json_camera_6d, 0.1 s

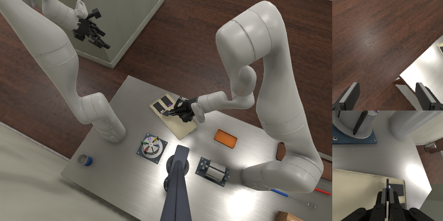R 38 7 796, -76 21 61, -49 -81 -33, 3. L -287 -331 791, 53 15 83, 41 82 -40, 85. Camera 1644, 0 -42 -91
{"right": {"position": [0.038, 0.007, 0.796], "rotation": [-0.426, 0.549, -0.719, -0.485, -0.809, -0.331], "gripper": 0.003}, "left": {"position": [-0.287, -0.331, 0.791], "rotation": [0.744, -0.552, -0.375, 0.405, 0.820, -0.403], "gripper": 0.085}}

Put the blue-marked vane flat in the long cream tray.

{"right": {"position": [0.038, 0.011, 0.806], "rotation": [-0.426, 0.549, -0.719, -0.484, -0.810, -0.331], "gripper": 0.000}, "left": {"position": [-0.287, -0.332, 0.791], "rotation": [0.744, -0.552, -0.375, 0.405, 0.820, -0.403], "gripper": 0.085}}
